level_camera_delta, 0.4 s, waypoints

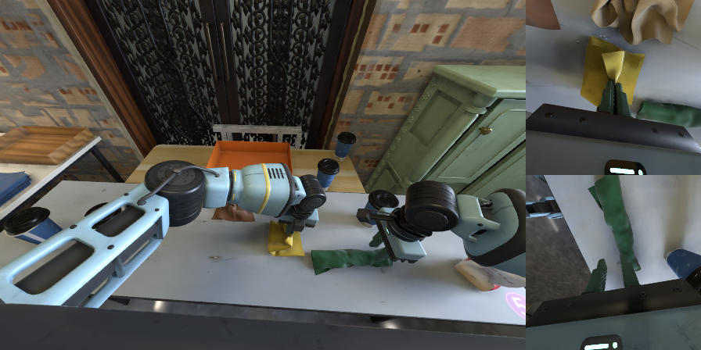R 307 476 189, 0 100 0, 9 0 100, 26. L 94 561 292, -13 99 1, 99 13 -9, 3. Base. Head 3 45. Camera 630, 0 71 71, 100 0 0

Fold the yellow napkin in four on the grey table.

R505497490500500500500 L516526498501500502502 B500500500
